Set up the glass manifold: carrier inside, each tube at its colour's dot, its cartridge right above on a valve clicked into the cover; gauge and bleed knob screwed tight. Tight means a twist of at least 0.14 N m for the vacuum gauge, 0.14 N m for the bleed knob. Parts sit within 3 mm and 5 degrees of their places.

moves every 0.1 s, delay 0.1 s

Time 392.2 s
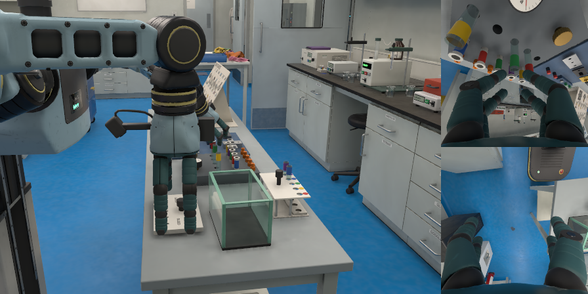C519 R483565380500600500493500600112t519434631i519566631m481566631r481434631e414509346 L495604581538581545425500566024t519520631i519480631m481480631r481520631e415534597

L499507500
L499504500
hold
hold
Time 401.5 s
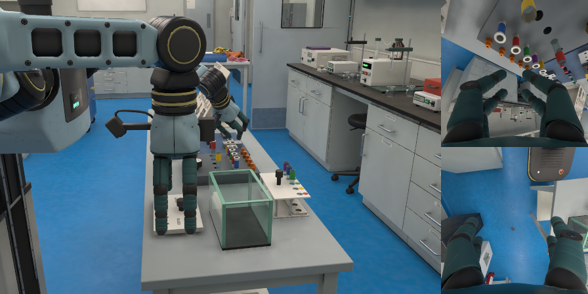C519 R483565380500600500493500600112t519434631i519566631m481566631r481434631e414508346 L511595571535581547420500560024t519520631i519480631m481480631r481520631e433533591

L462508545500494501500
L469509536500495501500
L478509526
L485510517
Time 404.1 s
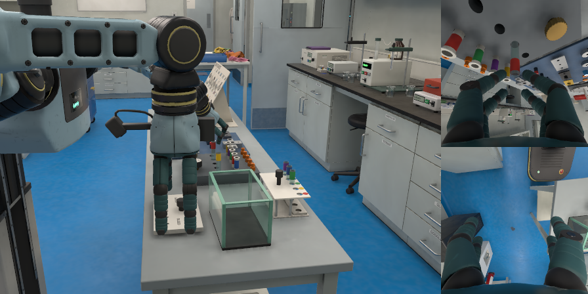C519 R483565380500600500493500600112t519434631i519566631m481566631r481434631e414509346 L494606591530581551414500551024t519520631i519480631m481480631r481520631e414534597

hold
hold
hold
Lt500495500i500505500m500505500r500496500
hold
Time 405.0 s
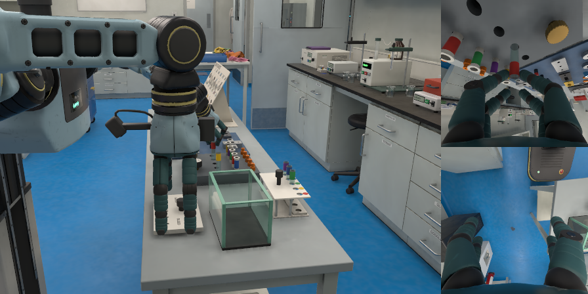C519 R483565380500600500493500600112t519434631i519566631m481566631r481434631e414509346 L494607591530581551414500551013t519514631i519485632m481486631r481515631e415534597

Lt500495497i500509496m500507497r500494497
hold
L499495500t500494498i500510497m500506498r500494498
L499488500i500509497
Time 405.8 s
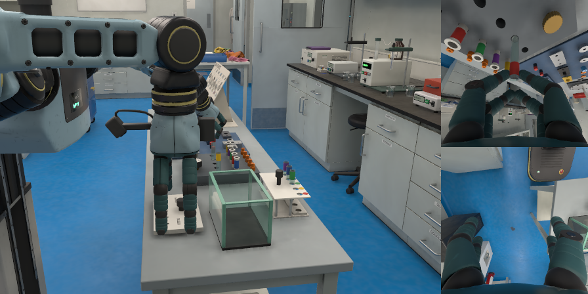C519 R483565380500600500493500600112t519434631i519566631m481566631r481434631e414509346 L494599591530581550414500552011t519513631i519486631m481494629r481508629e413533598

L518447473500514500500
L530455457500519500500
Re501500501 L539467443500524500500e539492491
L545478435500528500500
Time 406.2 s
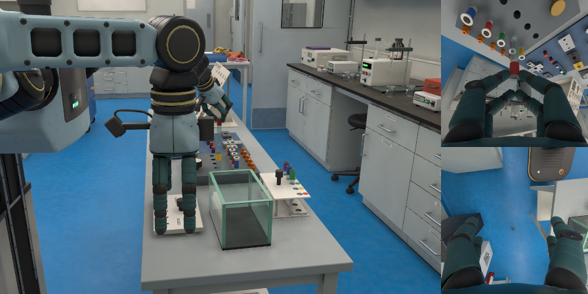C519 R483565380500600500493500600112t519434631i519566631m481566631r481434631e414509346 L501583581538581545424500565011t519513631i519486631m481494629r481508629e414531597

L547486431500531500500
L547491430500533499500
L546495428500535499500
L546497428499536499500e544497475
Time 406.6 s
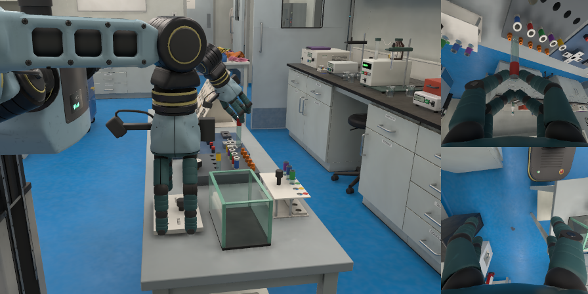C519 R483565380500600500493500600112t519434631i519566631m481566631r481434631e414508347 L518578558551581529451499587011t519513631i519486631m481494629r481508629e430529593

Re501504499 L546497428499536499500e543496472
L547497428499536499500e543497468
L547498428499535499500e542500464
L546500428499533499500e542503459
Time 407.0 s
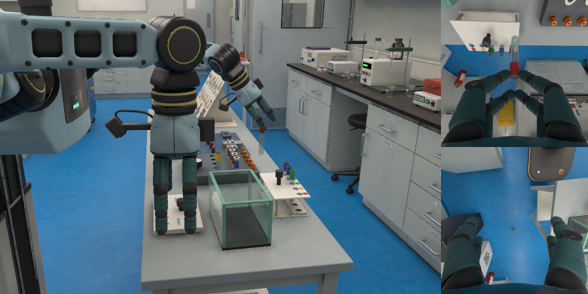C519 R483565380500600500493500600112t519434631i519566631m481566631r481434631e414509346 L534577534557582507489499599011t519513631i519486631m481494629r481508629e445528584

L544506431499530499500e540507455
L541513436499527499500e537510453
L535521446499522498500e530512456
L526526460499517498500e520516465
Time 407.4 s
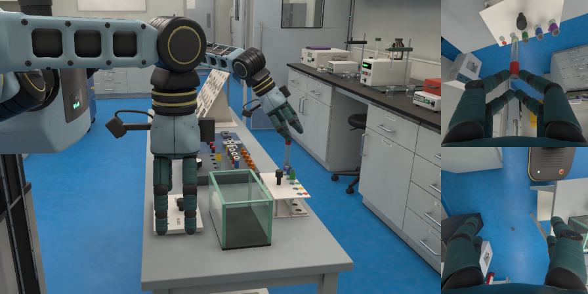C519 R483565380500600500493500600112t519434631i519566631m481566631r481434631e414509346 L550580512556582487523500597011t519513631i519486631m481494629r481508629e459529570

L516527474499512498500
L508524487499507499500
L503519495499504499500
L500514499500503499500
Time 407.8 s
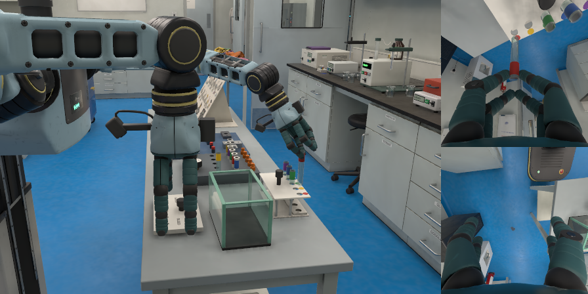C519 R483565380500600500493500600112t519434631i519566631m481566631r481434631e414509346 L555588502554581479536500593011t519513631i519486631m481494629r481508629e464533560

L499509500
L499505501
hold
hold
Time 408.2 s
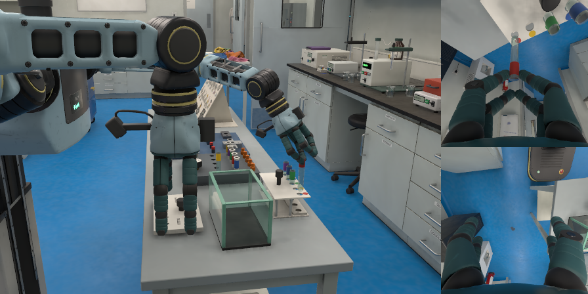C519 R483565380500600500493500600112t519434631i519566631m481566631r481434631e414509346 L556591502554581478538500593011t519513631i519486631m481494629r481508629e465535560

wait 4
L499499502
hold
hold
hold
L498501501499500500500
L498503502498500500500
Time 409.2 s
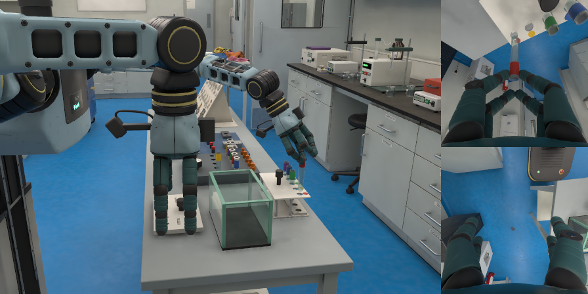C519 R483565380500600500493500600112t519434631i519566631m481566631r481434631e414509346 L556591502554581478538500593011t519513631i519486631m481494629r481508629e465536560

L498504502
L498505501
L498509501
L499515501
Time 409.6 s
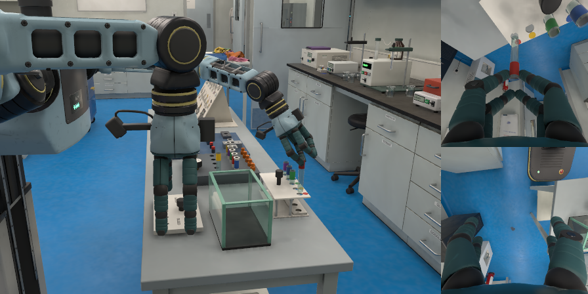C519 R483565380500600500493500600112t519434631i519566631m481566631r481434631e414509346 L556593503554581477538501593011t519513631i519486631m481494629r481508629e464536560

L499524501
L499530501
L498530501
L499525501
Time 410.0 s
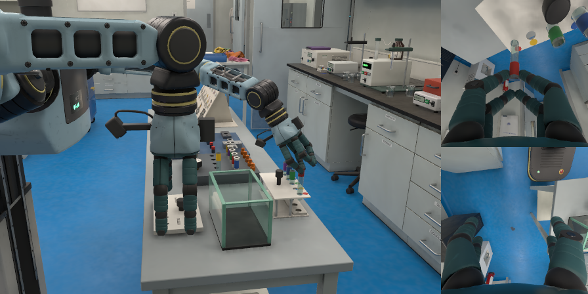C519 R483565380500600500493500600112t519434631i519566631m481566631r481434631e414509346 L556600503554581477538501593011t519513631i519486631m481494629r481508629e464540559

L498518501
L499512500
hold
L499503501
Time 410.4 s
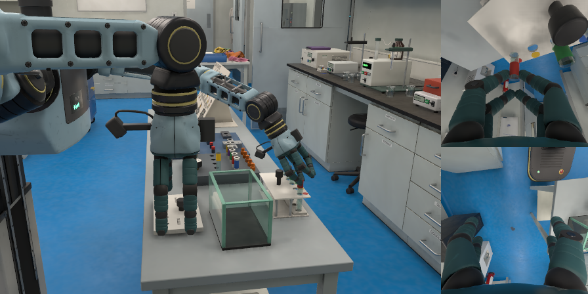C519 R483565380500600500493500600112t519434631i519566631m481566631r481434631e414509346 L556607503554581477538501593011t519513631i519486631m481494629r481508629e464543558

hold
hold
Lt500497500i500505499m500501500r500499500
Lt501500500i500499500m500501500r500501500
Lt500502500i500498500m500498500r500502500
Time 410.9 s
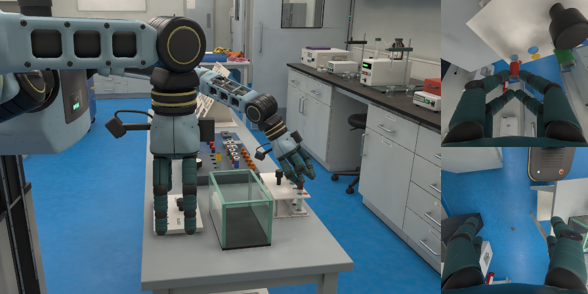C519 R483565380500600500493500600112t519434631i519566631m481566631r481434631e414509346 L556608503554581477538501593011t519513631i519486631m481494629r481508629e464544558

Lt500504500i500496500m500495500r500504500
Lt499507500i500495500m500490501r500507501
Lt500505500m500490502r500508502
Lm500492502r500507502
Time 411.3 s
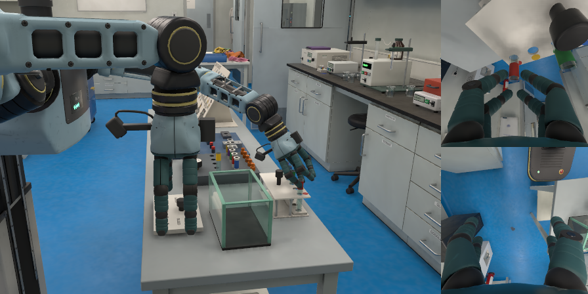C519 R483565380500600500493500600112t519434631i519566631m481566631r481434631e414509346 L556608503554581477538501593021t519519631i519481632m481488630r481513629e464544557

Lm500494501r500505501
L499495501
L499487501i500500499e500493502
L498476502r500501500e499487506
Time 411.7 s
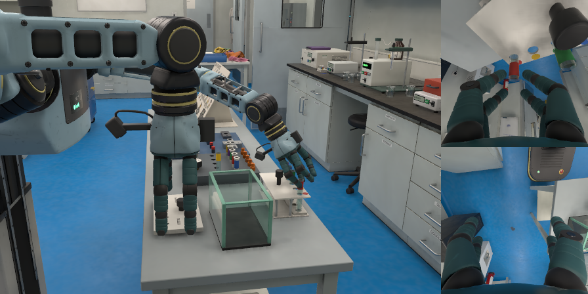C519 R483565380500600500493500600112t519434631i519566631m481566631r481434631e414509346 L556607503554581477538501593024t519520631i519479632m481481631r481519631e464544558

L496465503500501500500e499482509
L488461510500503500500e494481519
L477465522500505501500e484483533
L465475535500508501500e475487544
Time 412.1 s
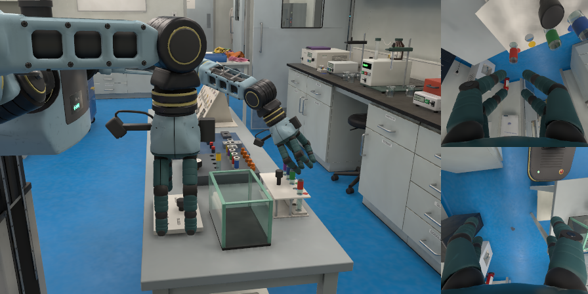C519 R483565380500600500493500600112t519434631i519566631m481566631r481434631e414509346 L554596504554581476539501592024t519520631i519480631m481480631r481520631e464538561

L456486545501511501500
L451496549501513501500
L449503551501514501500
L448507551500515501500
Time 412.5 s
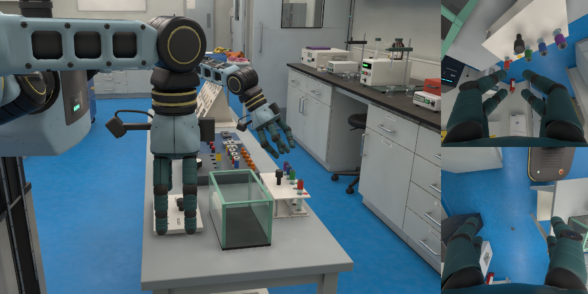C519 R483565380500600500493500600112t519434631i519566631m481566631r481434631e414510346 L540592518551581471549500587024t519520631i519480631m481480631r481520631e453535577

L448508551500516501500
L447508551500516501500
L447508551500516501500
L448508551500515500500
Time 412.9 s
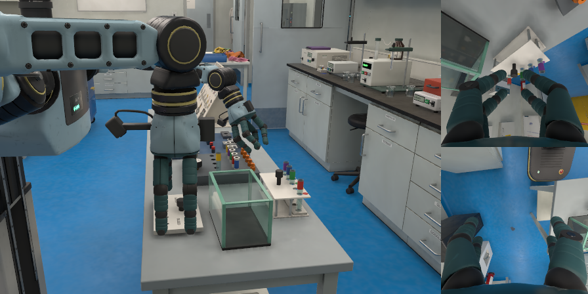C519 R483565380500600500493500600112t519434631i519566631m481566631r481434631e414510346 L522594534545581463564500577024t519520631i519480631m481480631r481520631e434535591

L449509550500514500500
L453509546500511500500
L460510539500509500500
L469510530500506500500
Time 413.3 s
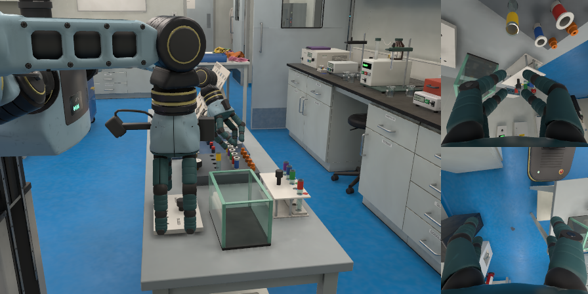C519 R483565380500600500493500600112t519434631i519566631m481566631r481434631e414510346 L506597550540581457574500567024t519520631i519480631m481480631r481520631e416535597

L479511521500504500500
L487510513500503501500
L493509507
L496506503
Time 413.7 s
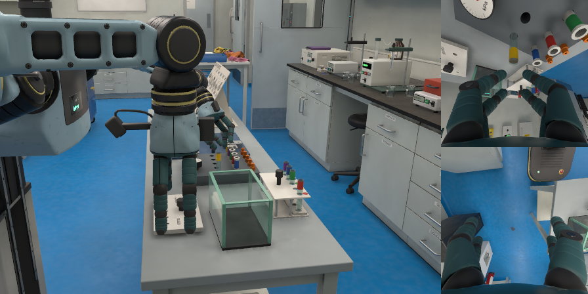C519 R483565380500600500493500600112t519434631i519566631m481566631r481434631e414510346 L499600556538581455577500564024t519520631i519480631m481480631r481520631e407534598

hold
L498501500
hold
hold
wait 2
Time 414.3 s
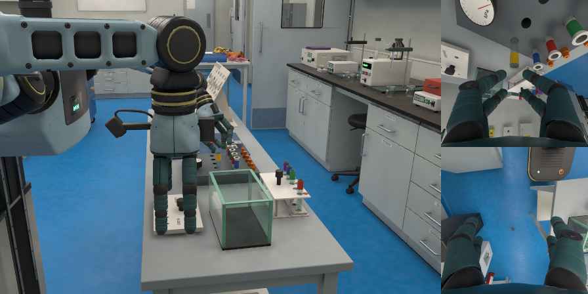C519 R483565380500600500493500600112t519434631i519566631m481566631r481434631e414510346 L499602557537581455578500563024t519520631i519480631m481480631r481520631e407534598

hold
hold
L500499499
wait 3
L499504499
L498508499
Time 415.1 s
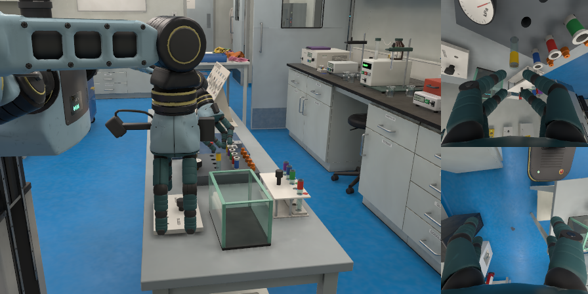C519 R483565380500600500493500600112t519434631i519566631m481566631r481434631e414510346 L499602556537581455578500563024t519520631i519480631m481480631r481520631e407534598

L498512499
L499513500
L499511500
L499508500
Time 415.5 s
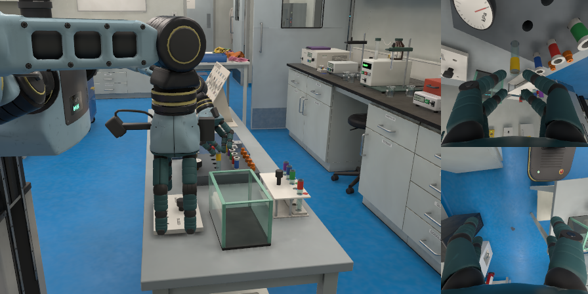C519 R483565380500600500493500600112t519434631i519566631m481566631r481434631e414510346 L499606556537581454578500563024t519520631i519480631m481480631r481520631e408534598

hold
L499501500
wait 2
Lt500495500i500504500m500505500r500496500
hold
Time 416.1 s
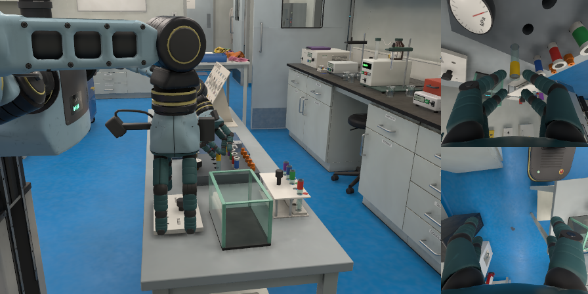C519 R483565380500600500493500600112t519434631i519566631m481566631r481434631e414510346 L499607556537581455578500563024t519520631i519480631m481480631r481520631e409535598

Lt500495500m500505500r500496500
Lt500495500i500504500m500505500r500496500
Li500504500r500496500
hold
